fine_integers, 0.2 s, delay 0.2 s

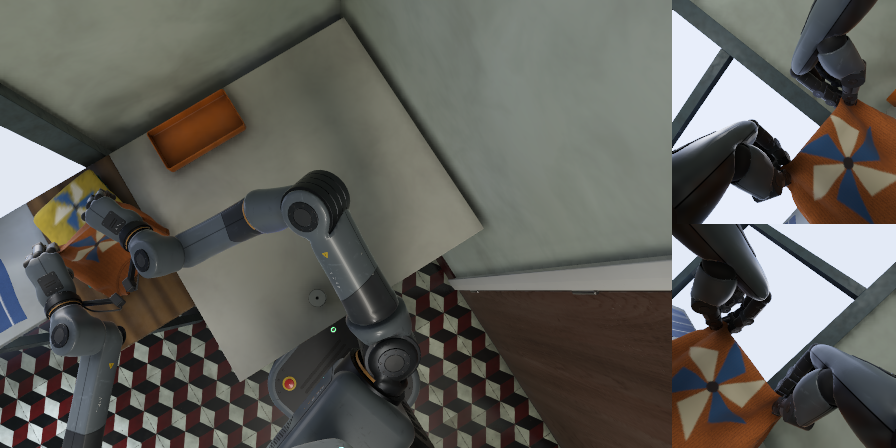R 714 -47 981, 54 -8 -84, 84 13 53, 0, tips 17 34 124, 24 50 125, 6 50 126, -13 47 121. L 726 92 982, 57 2 -82, -77 36 -52, 0, tips 14 -43 121, 24 -56 125, 6 -57 126, -13 -48 121. Base. Camera 222 -234 2049, 9 -10 -99, -77 -64 0
71425,-4718,98079,17518,19628,4316,0,1677,3432,12355,2373,5014,12484,560,5009,12580,-1258,4734,12123,72605,9210,98233,-14781,21405,-4347,0,1422,-4314,12133,2432,-5644,12514,560,-5690,12586,-1263,-4781,12128,0,0,0

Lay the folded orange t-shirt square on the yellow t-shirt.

74045,-4809,95855,17443,19503,4511,7,2312,7529,10168,2170,2476,11165,560,3554,11756,-1219,4808,12042,75161,9166,95920,-14705,21283,-4475,0,2281,-7617,10186,2245,-3181,11327,560,-4151,11778,-1271,-4774,12129,0,0,1
